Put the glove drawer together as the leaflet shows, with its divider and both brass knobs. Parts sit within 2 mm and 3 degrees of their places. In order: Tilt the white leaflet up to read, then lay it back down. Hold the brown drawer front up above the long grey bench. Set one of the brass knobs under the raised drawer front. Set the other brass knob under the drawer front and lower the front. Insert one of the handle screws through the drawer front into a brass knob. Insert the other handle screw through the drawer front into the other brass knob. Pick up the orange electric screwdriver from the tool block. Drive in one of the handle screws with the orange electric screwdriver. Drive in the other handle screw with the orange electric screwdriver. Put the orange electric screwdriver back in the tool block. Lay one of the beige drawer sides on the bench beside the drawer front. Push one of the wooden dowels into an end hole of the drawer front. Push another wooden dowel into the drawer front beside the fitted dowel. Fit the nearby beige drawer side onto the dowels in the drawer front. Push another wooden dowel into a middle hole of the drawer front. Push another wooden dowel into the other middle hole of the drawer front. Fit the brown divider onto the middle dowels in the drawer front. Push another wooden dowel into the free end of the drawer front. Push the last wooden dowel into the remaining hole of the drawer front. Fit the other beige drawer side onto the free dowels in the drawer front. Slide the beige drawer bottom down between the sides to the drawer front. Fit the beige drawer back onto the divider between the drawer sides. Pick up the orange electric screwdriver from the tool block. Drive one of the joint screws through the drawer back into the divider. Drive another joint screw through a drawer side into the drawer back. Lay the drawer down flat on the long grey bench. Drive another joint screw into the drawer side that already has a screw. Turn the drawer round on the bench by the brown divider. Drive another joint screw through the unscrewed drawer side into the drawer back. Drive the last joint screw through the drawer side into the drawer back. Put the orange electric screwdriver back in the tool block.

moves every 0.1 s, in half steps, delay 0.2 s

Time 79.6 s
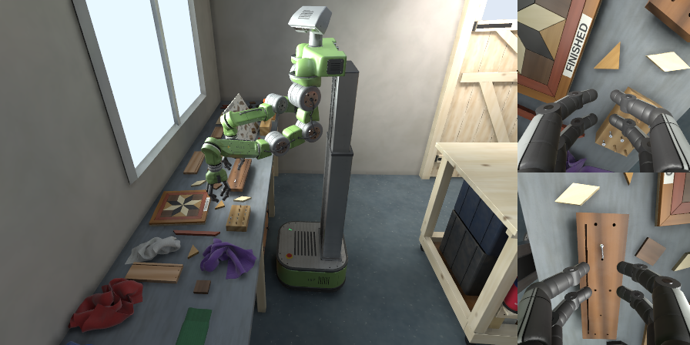C531 R459696598500600500400500507034t519475647i518525646m482525646r482475647e518631648 L445703538500600500592500539015t518516646i518484646m482484647r482515647e515653569

Rt500486504i500514504m500514504r500485504
Rt500470504i500531504m500531504r500468504
Rt500463501i500541500m500541500r500459500
Rt500469497i500535496m500535496r500466496
Rt500479495
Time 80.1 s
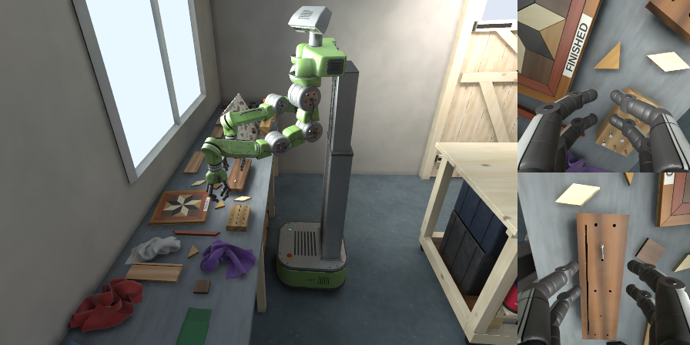C531 R459697597500600500400500507077t519453651i518546651m482546651r482453651e518631648 L445703538500600500592500539015t518516646i518484646m482484647r482515647e515653569

hold
hold
Rt500499500
Rt500507501i500497500m500497500r500503500
Rt500514500i500491500m500491500r500508500
